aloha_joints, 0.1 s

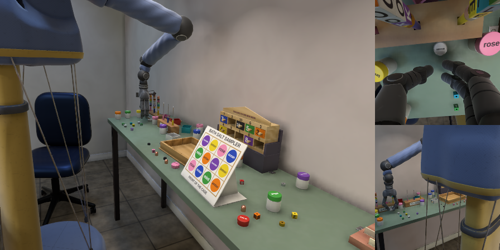R joints 76 11 -112 92 -66 -14 -75, 650 74 47, 0 0 -100, -41 -91 0, 16, tips 0 -20 176, 15 18 178, -15 19 178. Torso joints 921. Base. Camera -339 -1343 442, 68 68 -26, 72 -70 4
[1.334, 0.199, -1.952, 1.609, -1.152, -0.252, -1.311, 0.11, 0.000, -0.020, 0.176, 0.015, 0.018, 0.178, -0.015, 0.019, 0.178, 0.921, 0.000, 0.000, 0.000]

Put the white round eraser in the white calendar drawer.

[1.335, 0.201, -1.952, 1.607, -1.151, -0.252, -1.315, 0.11, 0.000, -0.020, 0.176, 0.015, 0.019, 0.178, -0.015, 0.019, 0.178, 0.921, 0.000, 0.000, 0.000]
